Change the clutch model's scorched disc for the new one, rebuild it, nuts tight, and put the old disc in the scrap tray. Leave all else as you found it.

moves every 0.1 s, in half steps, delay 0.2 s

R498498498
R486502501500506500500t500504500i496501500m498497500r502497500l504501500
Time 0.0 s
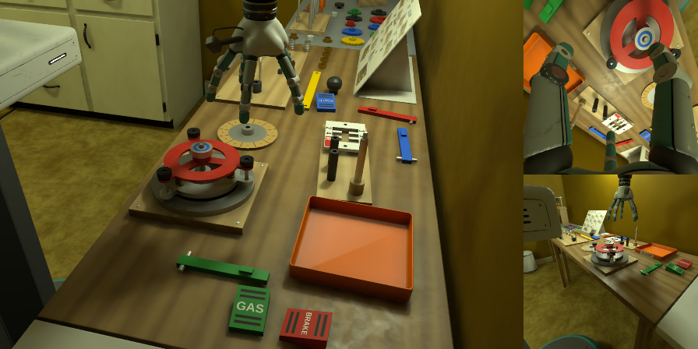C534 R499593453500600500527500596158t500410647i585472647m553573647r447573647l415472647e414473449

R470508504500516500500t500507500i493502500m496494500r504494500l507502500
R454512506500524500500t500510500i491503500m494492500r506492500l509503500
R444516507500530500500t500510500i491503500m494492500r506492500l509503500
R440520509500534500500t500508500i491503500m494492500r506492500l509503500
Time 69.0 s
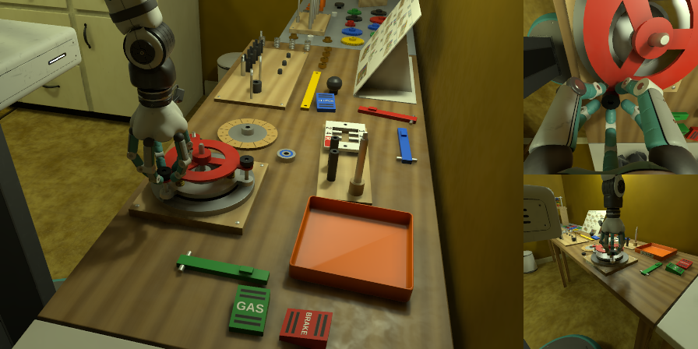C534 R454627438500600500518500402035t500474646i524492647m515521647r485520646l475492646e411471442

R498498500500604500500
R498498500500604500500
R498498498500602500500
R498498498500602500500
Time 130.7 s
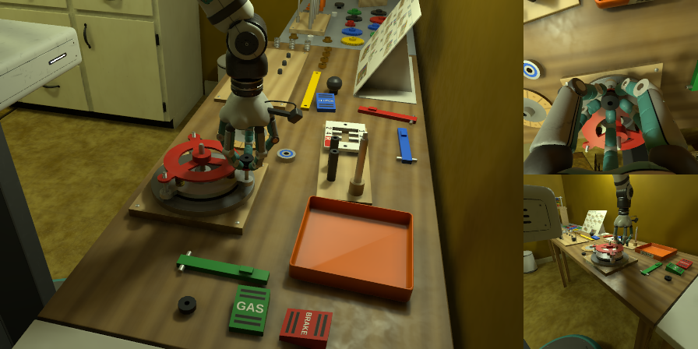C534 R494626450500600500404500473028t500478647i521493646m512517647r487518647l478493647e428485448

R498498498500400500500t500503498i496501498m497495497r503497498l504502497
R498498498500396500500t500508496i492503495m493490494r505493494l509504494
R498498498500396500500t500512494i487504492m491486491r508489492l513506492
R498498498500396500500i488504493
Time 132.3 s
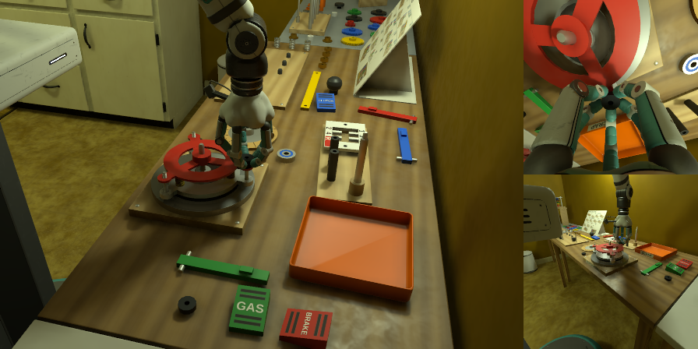C534 R494626450501600500597499523024t500479646i519494645m511516646r489516645l482494645e428485448

R498496498498396500500m493485491l511506494
R498496496498396500500
R498496496500396500500
R498496496500396500500
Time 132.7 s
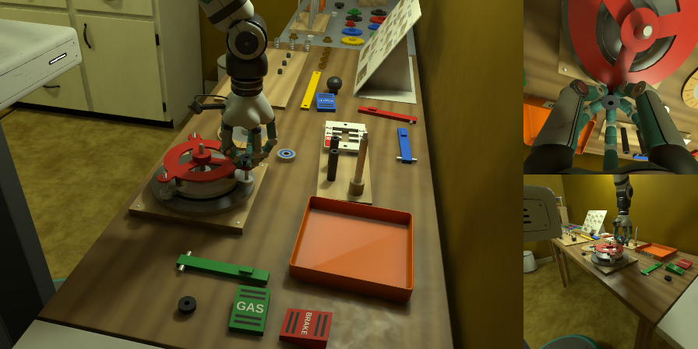C534 R494626450500600500560500580024t500479646i519494645m511516646r489516645l481494646e428485448

R498496496500396500500
R498496498500396500500
R498496498500398500500
R498496496500396498500
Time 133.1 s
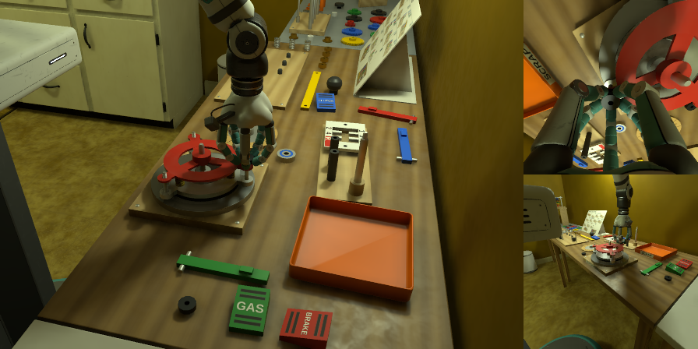C534 R494626450500600500485500599024t500480646i519494645m511516646r489516646l481494646e428485448

R498496496500396498500
R498496498500396500500
R498496498500396500500
R498496498500424498500i489504494m494484491r505489494
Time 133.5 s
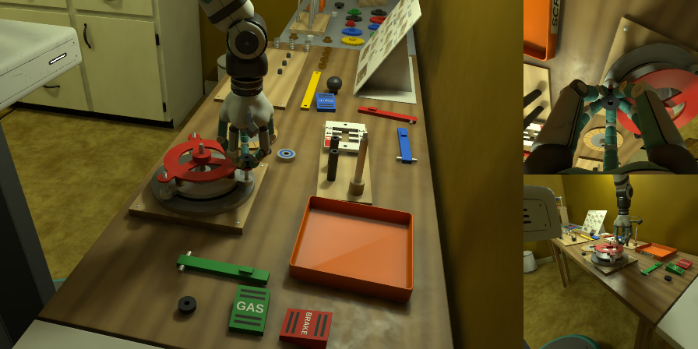C534 R494626450500600500419500559024t500479646i518494645m511516646r489516646l481494646e428485448

R498496498500466498500
hold
hold
R498496498500502500500t500507497i492503496m495489494r504492496l508504496
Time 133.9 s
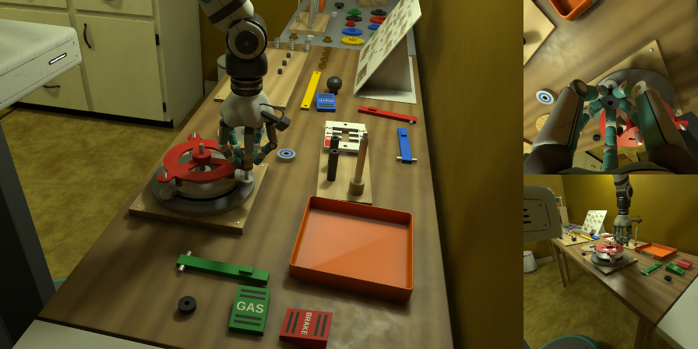C534 R494626450500600500402500518024t500479646i518494645m512516646r489516646l481494646e428485448

R498496498500504500500t500502499i498501499m499497499r501498499l502501499
R498496498500506500500t500499500i501500500m500501500r499500500l499500500
R498498498500514500500
R498498498500548500500t500499500i501500500m501500500r499500500
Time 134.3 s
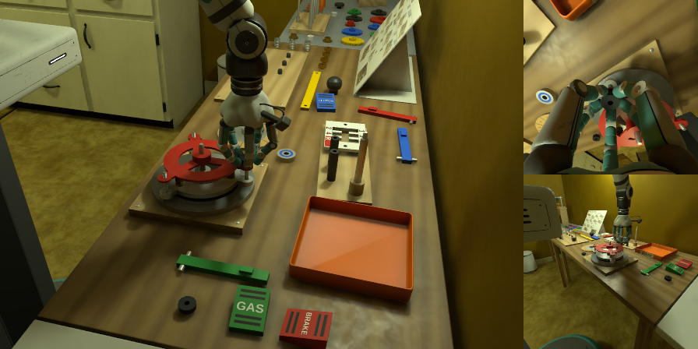C534 R494626450500600500402500520026t500478646i519494646m512516647r488517646l480494646e428485448

R498498498500584500500m501500500r499500500l500500499
R498498498500600500500t500497500i503499500m502502500r498502500l498498500
R498498498500604500500r498502499l497498500
R498498498500604500500r499502499l498498499
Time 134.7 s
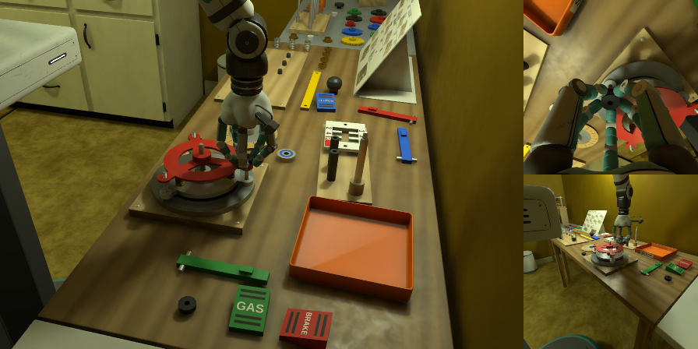C534 R494626450500600500420500560029t500477646i521493646m513517647r487518646l478494646e428485448

R498498500500604500500m501502500l499500500
R498498500500604500500i501500500m501503500r499501501l499500500
R498498498500604500500t500499500i502500501r499501501l499500501
R498498498500604500500
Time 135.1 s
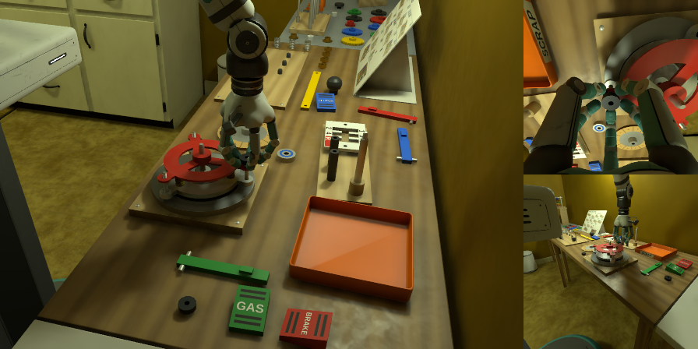C534 R494626450500600500487500599034t500475646i523492646m515519647r486520645l476492646e428485448

R498498498500602500500m501501500
R498498498500602500500i501499500
R498498498500604500500
R496498500500604500500
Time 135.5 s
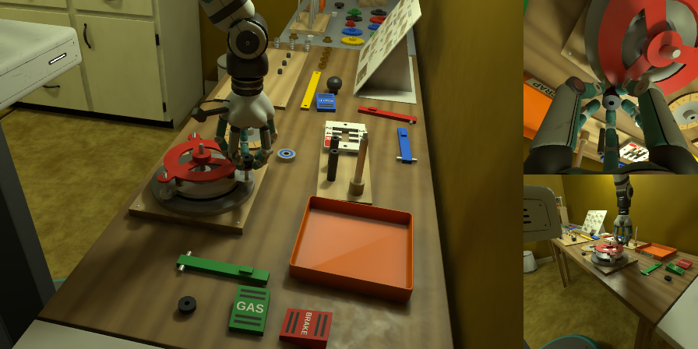C534 R494626450500600500569500572036t500474646i524492646m516522647r485521646l475492647e428485448

R496498500500604498500
R498498498500604498500
R498498498500604500500
R498498498500604500500
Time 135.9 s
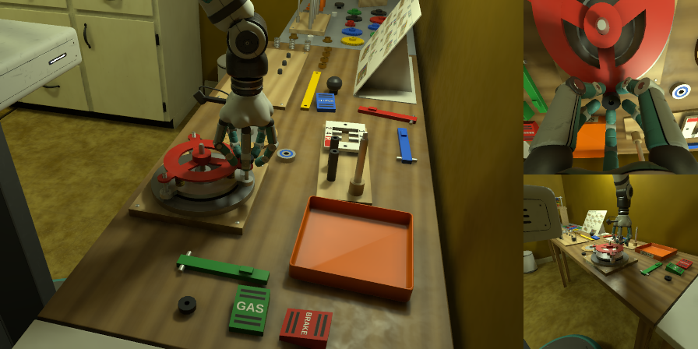C534 R494626450500600500600500501037t500474646i525492646m516522647r485521646l475492647e428485448

R498498498502602500500
R498498498502602500500
R498498498500604500500
R498498500500604500500
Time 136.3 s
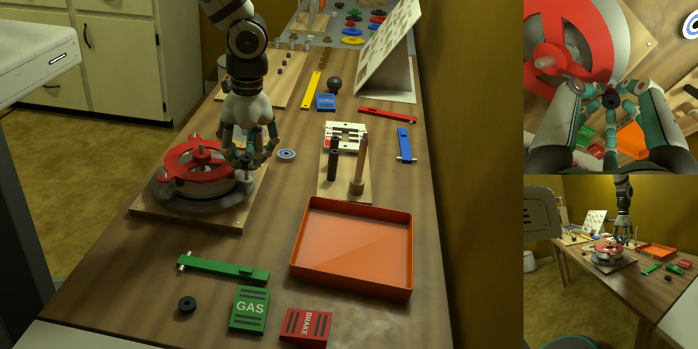C534 R494626450500600500578500437037t500474646i525492646m516522647r485521646l475492647e428485448

R498496500500604500500
R498498498500604500500
R498498498500604500500
R498498498500604500500
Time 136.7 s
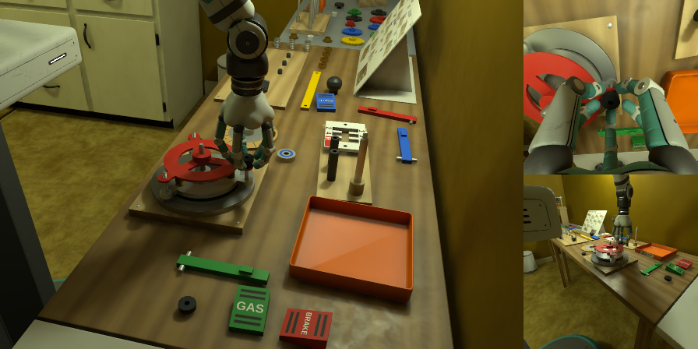C534 R494626450500600500509500400037t500474646i525492646m516522647r485521646l475492647e428485448

R498498500500602498500
R498498500500602498500
R496498498500596500500
R496498498500560500500
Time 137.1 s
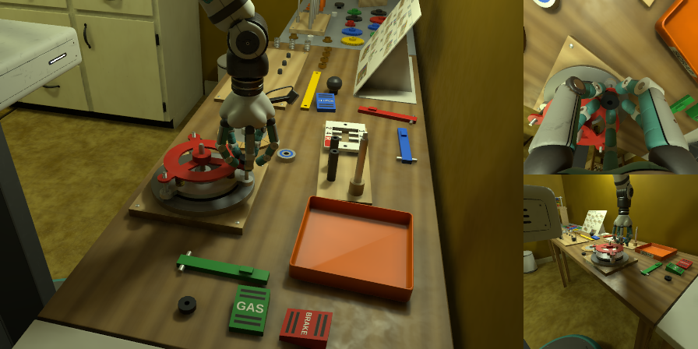C534 R494626450500600500436500423037t500474646i525492646m516522647r485521646l475492647e428485448

R498498498500520500500
hold
R498498498500500500500
hold
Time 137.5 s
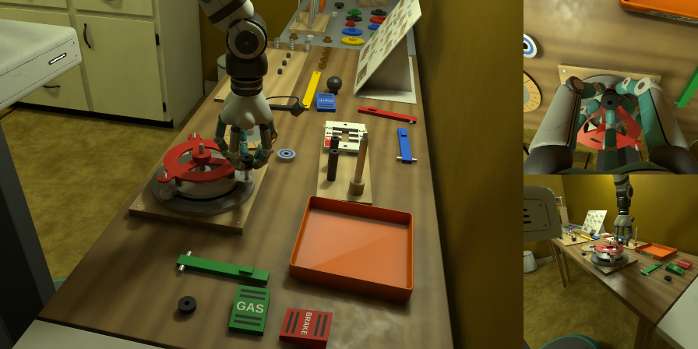C534 R494626450500600500413500451037t500474646i525492646m516522647r485521646l475492647e428485448

Rt500501500i499501500m499499500r500499500l502500500
Rt500504500i496502500m497496500r502496500l505501500
R498498500500498500500
R498498500500494500500t500504500i496501500m497496500r503496500l505502500
R498498498500486500500t500504500i496501500m497496500r503496500l504502500
R496498498500452500500t500500499i499500500m499499500r501500500l501501500
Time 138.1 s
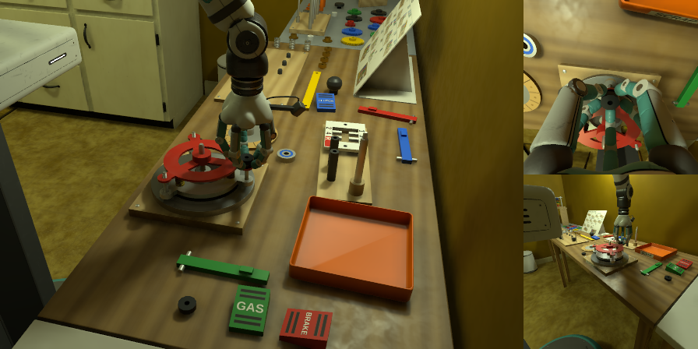C534 R494626450500600500414500448028t500478647i521493646m513518647r487517647l480493647e428485448

R496498498500418500500t500504498i495502497m497495497r504495497l507502496
R498498498500402500500t500508495i490503494m494491493r507490493l512505492
R498496498500400500500t500511495i487504493m492488492r508488492l515506491
R498494498500400500500r507490493l514506492
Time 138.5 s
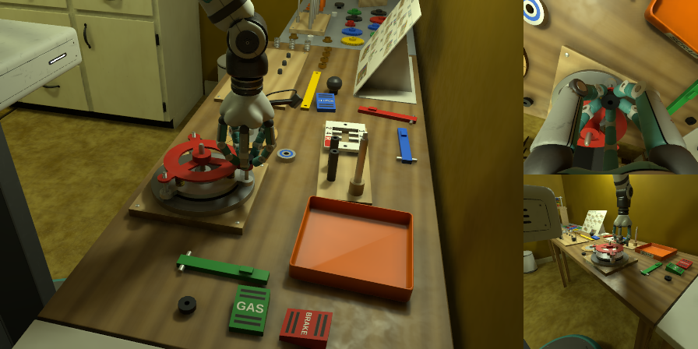C534 R494626450500600500460500408024t500479646i519494645m511516646r489515646l481493646e428485448

R498494498502400500500m494489494
R498494498502398500500
R498494498500398500500i487502493m494488493r507490494
R498494498500400498500
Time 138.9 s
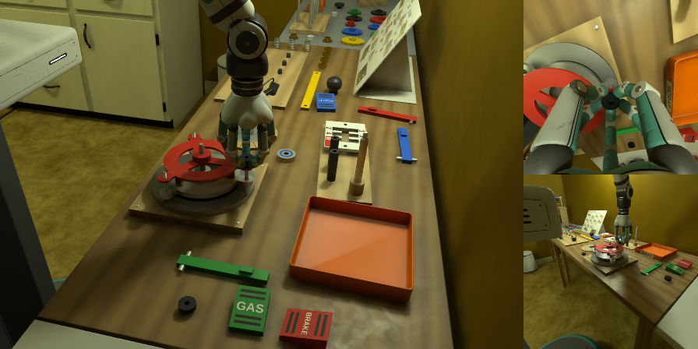C534 R494626450500600500526500403024t500479646i519494645m511516646r489515645l482493646e428485448

R498494498500400500500
R498492498500398500500
R496492498500398500500
R496492498500400500500
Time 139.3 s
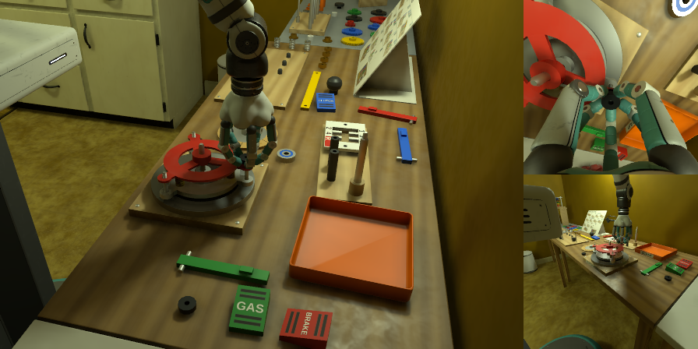C534 R494626450500600500586500449024t500479646i519494645m511516646r489516645l482493646e428485448

R496492498500400500500
R496492498500400500500
R496492498500398500500
R496492498500398500500
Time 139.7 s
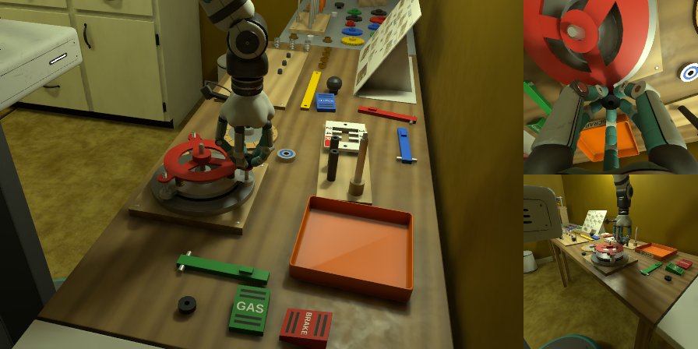C534 R494626450500600500597500522024t500480646i519494645m511516646r489516646l482494646e428485448

R496492498500400500500
R496492498500400500500m494487493r505489494l513506493
R496492498500398500500
R496492498500398500500
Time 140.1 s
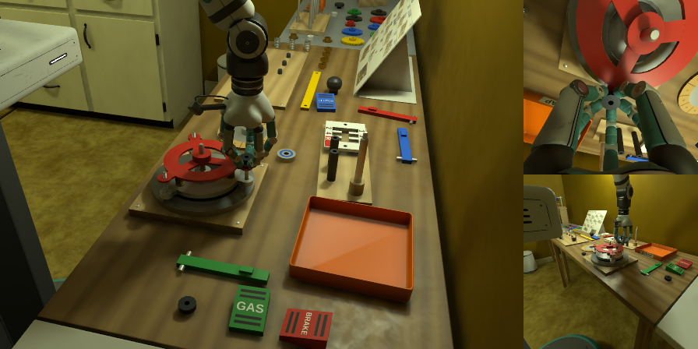C534 R494626450500600500554500584024t500480646i519494645m511517646r489516646l482494646e428485448

R496492496500400500500
R498492496500404500500
R498496498500438500500
R496498498500478500500
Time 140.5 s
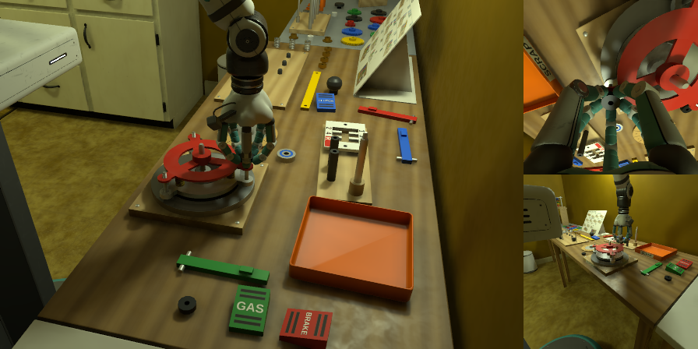C534 R494625450500600500476500597024t500480646i519494645m512516646r489516646l481494646e428484448

hold
Ri488503494l514505492
R498496498500500500500
R500484500
R506468506
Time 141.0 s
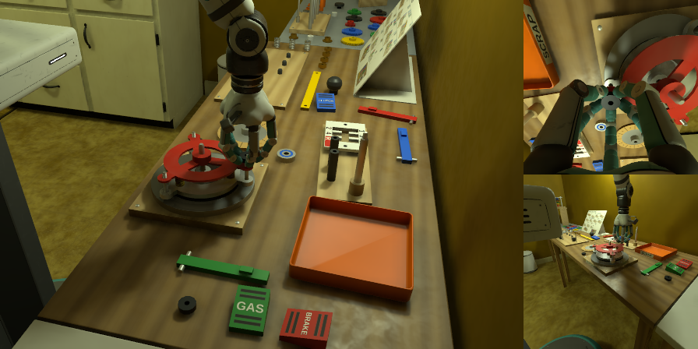C534 R494624450500600500471500596024t500479646i519494645m512516646r489516646l482494646e428484448

R531462520t500508495i490502495m496489494r503491495l511505493
R556468537t500507497i493502497m497491496r502493497l509504495
R573486550t500508496i491502496m496490495r502491496l510504494
R579506554t500509496i489503495m495489494r503490495l512505493
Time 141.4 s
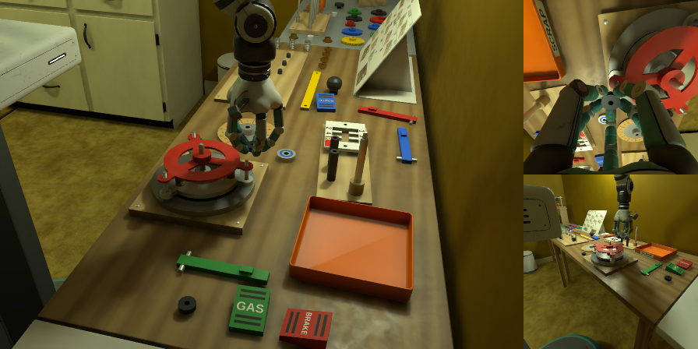C534 R501618454500600500472500596024t500479646i519494646m512516646r489516646l482494646e428484450

R567534546t500510495i487504493m494488493r504489494l513505492
R550560533
R527580519l513505493
R510590505
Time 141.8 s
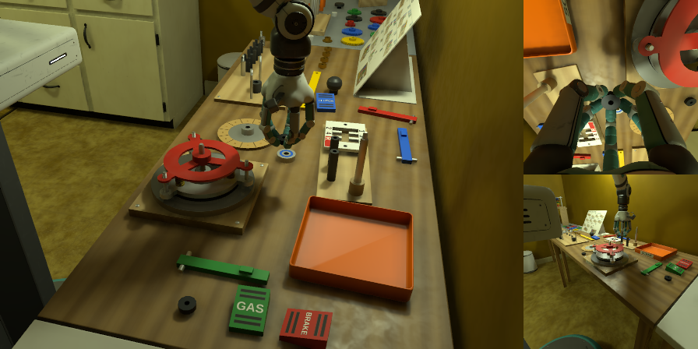C534 R517628465499600500471500596024t500479646i519494646m512516646r489515645l482494646e438498455

R500584500
R498570498
R496550498
R496532498t500509496i490503495m496490495r502492497l511504494
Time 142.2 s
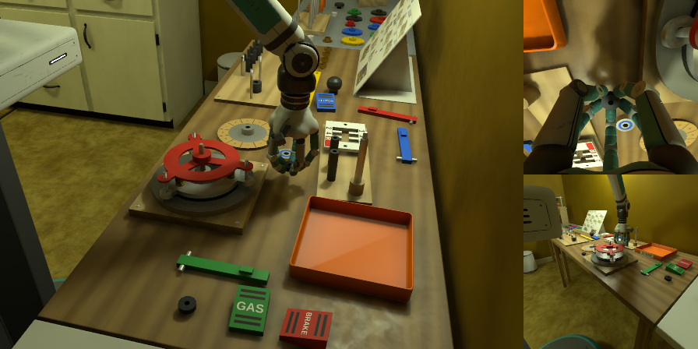C534 R518644466499600500471500596024t500479646i519494646m512516646r489515645l482494646e445510457

R498514498t500508496i491502496m497491496r501493497l509504495
Ri492502496m497492496
Rr501493497
hold
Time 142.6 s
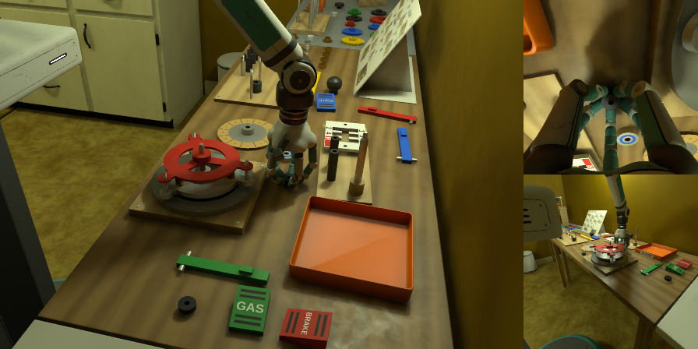C534 R518649466500600500472500596024t500479646i519494646m512516646r489516646l482494646e446513457

Rt500506497i493502497m497493497r501494498l507503497
Rt500502499i497501499m499497499r500498499l503501499
Rt500499500i501500500m501500500r500500499l500500499
R498496498m501500500r500501500l500500499
Rt500499500m501501500r499501500l499500500
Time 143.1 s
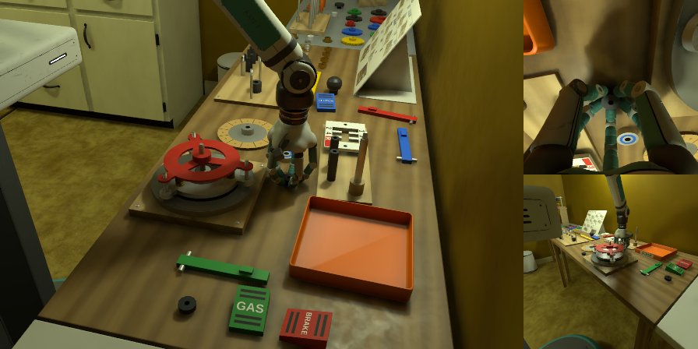C534 R518648466500600500472500596026t500478646i520494646m512517646r488517646l481493646e446513457

Ri501500500l499500500
R498496500t500498500i502499500m502502500r498502500l497499500
R496494500t500494500i506498500m504505500r496505500l493498500
R496490498t500490500i509497500m506508500r494508500l490497500
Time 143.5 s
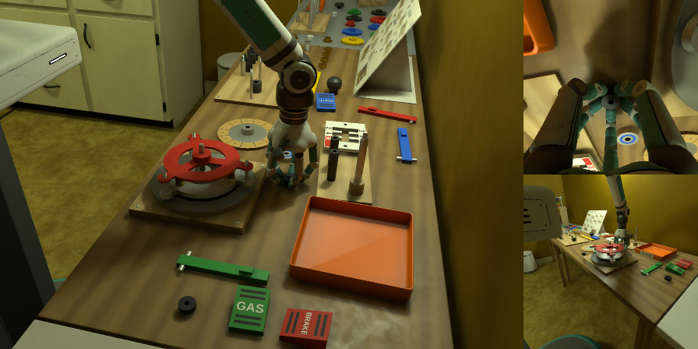C534 R518648466500600500472500596031t500476646i522493646m514519646r487518646l479493646e446513457

R498482498i509497500m505508500r494508501l491497501
R498470498
R498448500l497499500
R498428500
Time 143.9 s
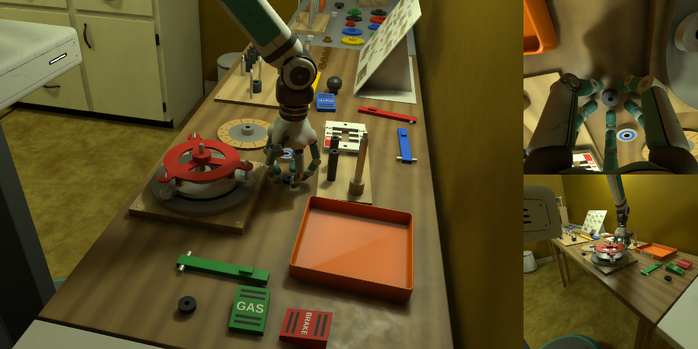C534 R518645466500600500472500596049t500467646i531490646m519526646r481526646l469490647e445510457

R498418498l499500500
R498414498
R494412498
R488412497
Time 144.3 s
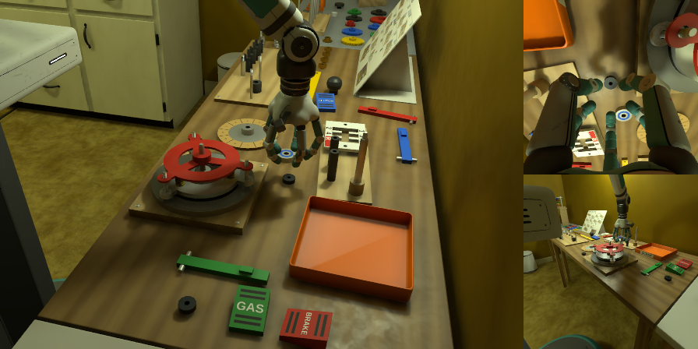C534 R518625466500600500472500596051t500467646i532490646m520527647r481527647l468490647e439500456

R466420492
R441432485
R421452482
R409472479
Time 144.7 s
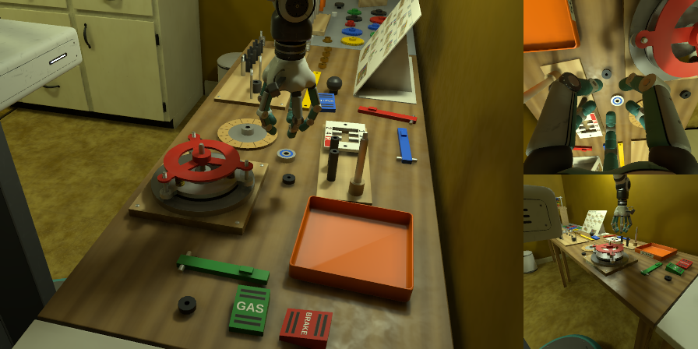C534 R511611464500600500472500596051t500467646i532490646m520527647r481527647l468490647e429486454

R401488477
R399496477
R399502477
R401508479
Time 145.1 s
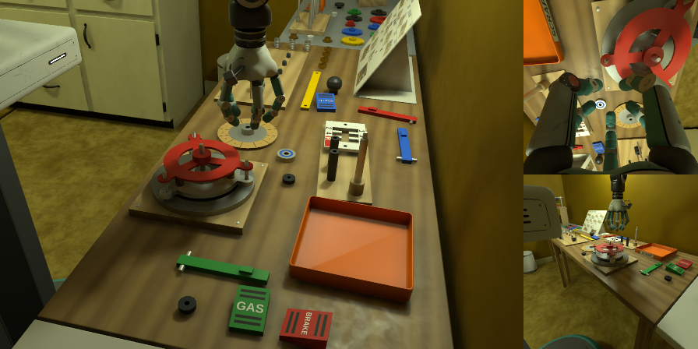C534 R490607460500600500472500596051t500467646i532490646m520527647r481527647l468490647e416474452

R417520482
R437532485
R465546490
R488558495
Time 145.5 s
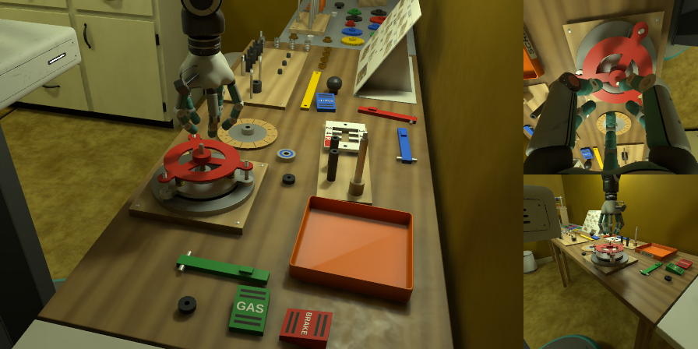C534 R472612456500600500472500596051t500467646i532490646m520527647r481527647l468490647e408470450

R496552498
R498538500
R498528500
R498524498
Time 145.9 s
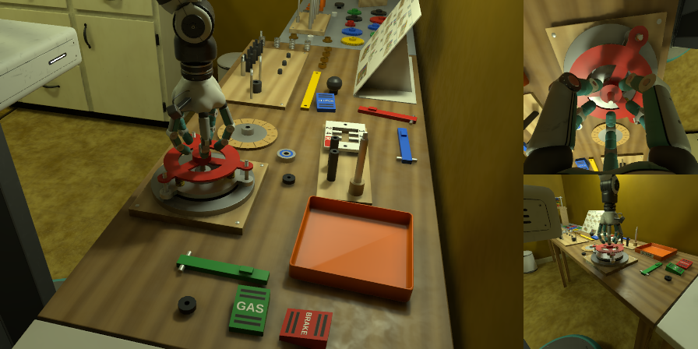C534 R471623455500600500472500596051t500467646i532490646m520527647r481527647l468490647e416474451

R498514498
hold
hold
Rm499499500r501499500l501500500
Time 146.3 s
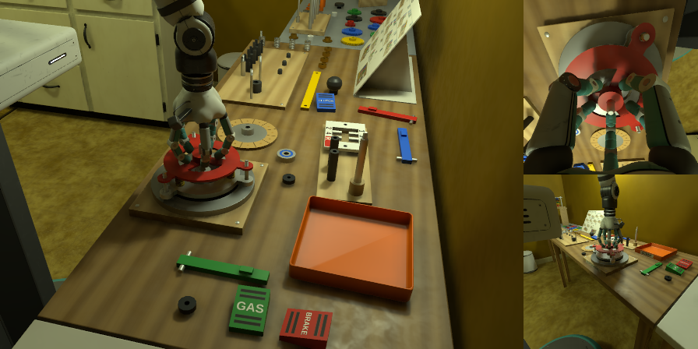C534 R471627455500600500472500596051t500467646i532490646m520527647r481527647l468490647e418476451

Rt500504500i496501500m497496500r503496500l505501500
Rt500507500i493502500m495493500r505493500l508503500
Rt500510500i490503500m494492500r506491500l510503500
Rt500510500i490503500m494492500r503495500
Rt500504500i499501500m497496500r500500499l505502500
Rt500502498i495502497m497495497r505493496l506502497
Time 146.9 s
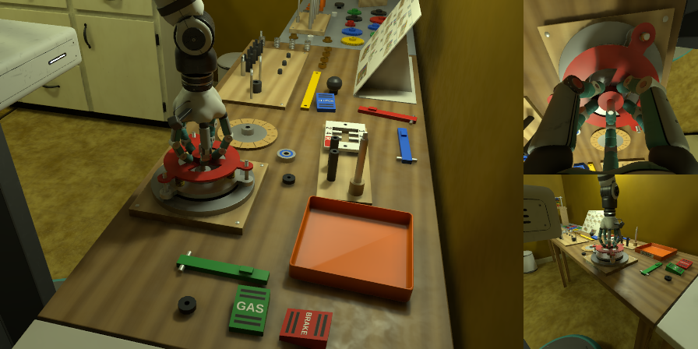C534 R471627455500600500472500596035t500475646i525492647m515521647r485521647l476492647e418476451

Rt500507496i488504494m493489493r510487493l513504493
R498496498t500508495i487504493m492488492r510487493l514504492
R498480498m492489493l513504493
R496462498t500509496i486505493m491489493l513504493
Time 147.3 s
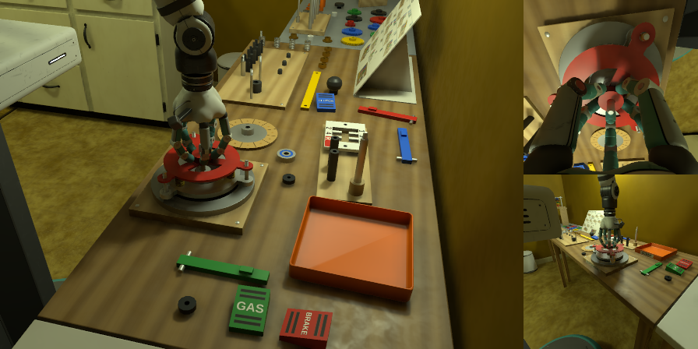C534 R471627455500600500472500596033t500475646i524492647m514519647r485520647l477493647e418476451

R496440498t500510495i485506492m490488492r510487492l515505492
R496428494t500511495i483507492m489486491r512485491l517505491
R487436477i483507491m489485490
R477450453
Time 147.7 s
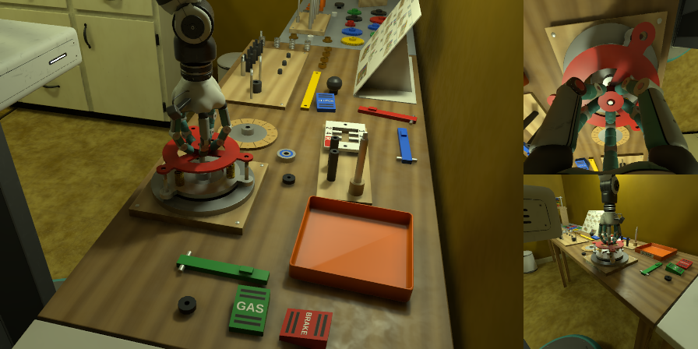C534 R470617455500600500472500596033t500476646i524492646m514520646r485520646l477493646e410470450

R466466428500502500500l518505491
R457480410
R453490402
R453496402
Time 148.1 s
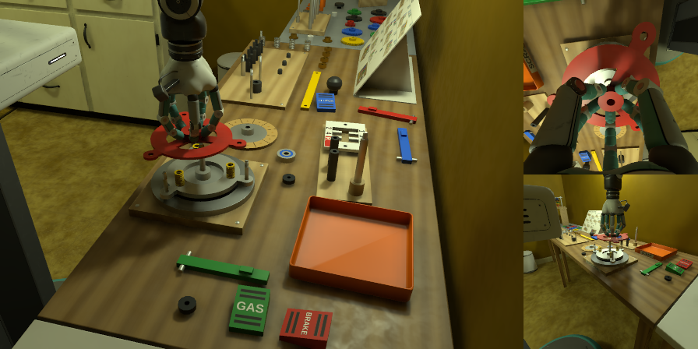C534 R465608443500600500472500596032t500476646i524492646m514519646r485519646l477493646e400466444

R453498402498502500500
R453498400
R452500398
R453506400500502500500
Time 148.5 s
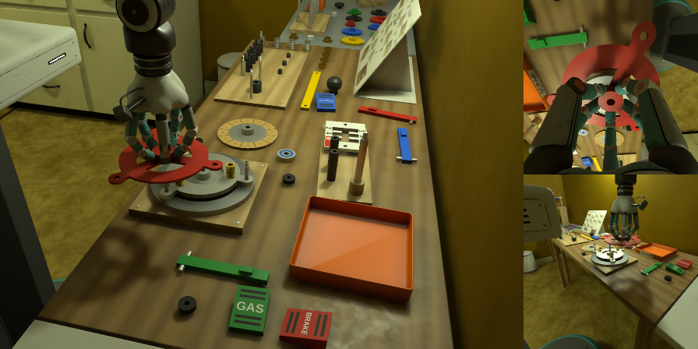C534 R455608422500600500473500596032t500476646i524492646m514519646r485519646l477493646e395464437

R455522406
R459540414498502500500
R471564437
R482584463
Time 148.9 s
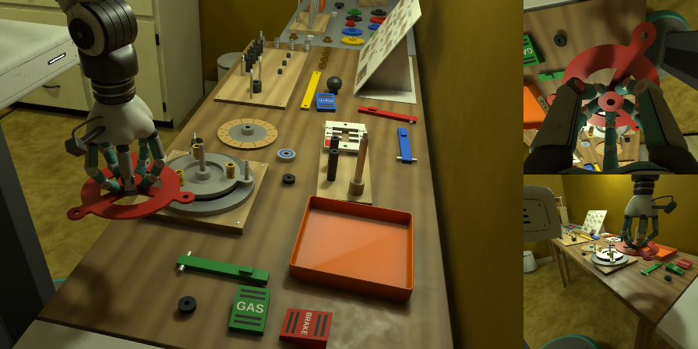C534 R445612401500600501474499597032t500476646i524492646m514519646r485519646l477493646e395466428

R491596484
R498596496
R500588500
R498576502m489486491r513486491
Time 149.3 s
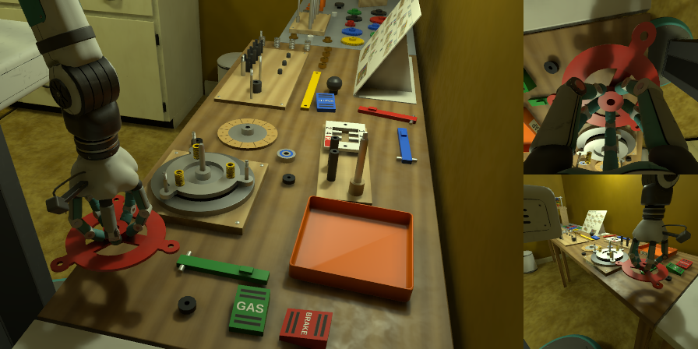C534 R442633393500600501475499597032t500476646i524492646m514519646r485519646l477492646e409477416

R498554500
R498532500
R498514500
hold
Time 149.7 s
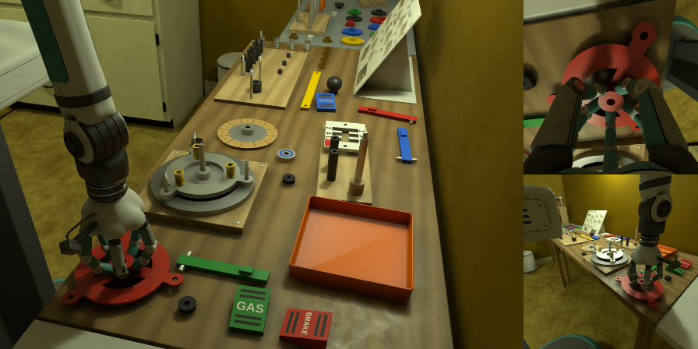C534 R442646393500600500475500597032t500476646i524492646m514519646r486520646l477493646e418486410

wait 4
R498498502i484508491r513487491l518504490
hold
hold
hold
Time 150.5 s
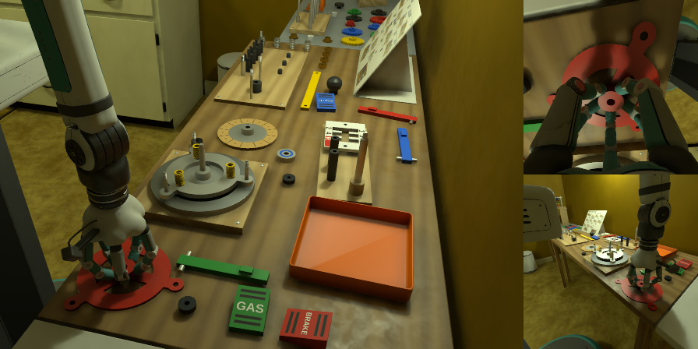C534 R442647394500600500475500597034t500475646i525491646m514520647r485520647l477492647e418487410

R498500500t500506497i491505495m493492495r507492495l510502495
R498498500t500501500i499500500m499499500r501499500l501500500
Rt500499500i501500500m500501500r500501500l499500500
hold
Rt500499499m500500499r500501499l500500499
R498496500i501500500m501501500l499500500
R498484500t500496500i504499500m503503500r498504500l496498500
R498466500t500492501i509498500m506507500r494508500l491497500
R498444500t500489501i510497500m507509500r493509500l489496500
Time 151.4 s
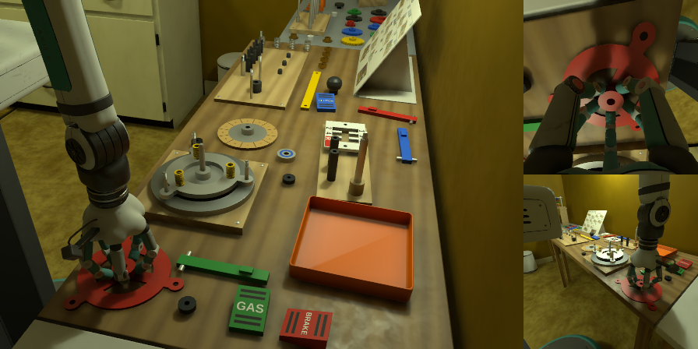C534 R442645394500600500475500597041t500471646i528490646m517523647r483523646l473491647e417486410

R498426500t500488500i511497500m507510500r493509500l488496500
R500418504t500488500i511497500m507510500r494509500l489497500
R505418512t500489500i511496500m506510500r493509500l489497500
R514426533t500489500i511496500m506510500r493509500l489497500
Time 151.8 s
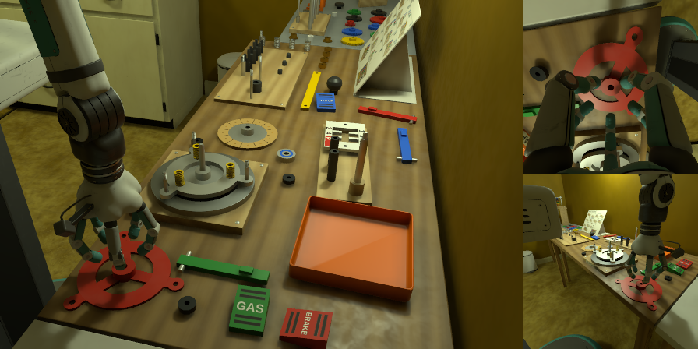C534 R442629394500600500475500597070t500456646i541487647m525534647r475534646l459487647e408475417

R525436555t500489500i511496500m507509500r493509500l489496500
R532456572500498500500t500489500i511497500m507509500r493510500l489496500
R537476584t500489500i511497500m507509500r493510500l489496500
R541490588502498500500t500489500i511496500m507510500r493510500l489496500
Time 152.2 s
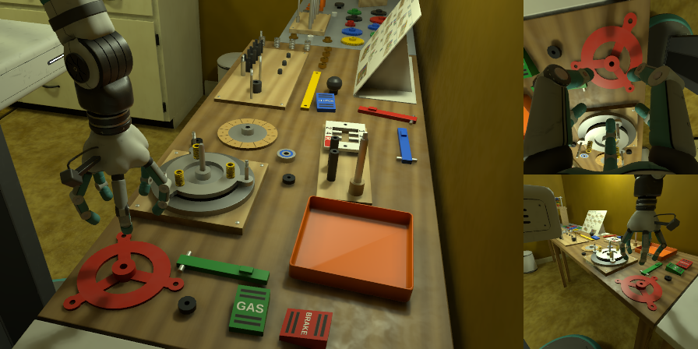C534 R447617405500600499474501597095t500444647i553483647m532544647r468544647l448483647e400467429

R541496590t500489500i511496500m507510500r493509500l489496500
R541498590t500489500i511496500m507509500r494509500l489497500
R541498590502498500500t500489500i511497500m507509500r494509500l489497500
R541500590t500489500i511497500m507509500r494509500l489497500
